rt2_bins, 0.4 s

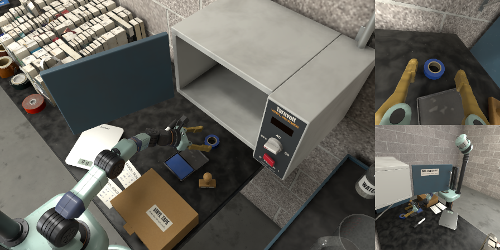R 635 2 796, 80 -38 -46, -43 -90 1, 83. Camera 143 -479 1795, 39 46 -80, 73 -69 -3

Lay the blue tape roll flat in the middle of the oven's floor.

0 150 119 101 126 125 168 44
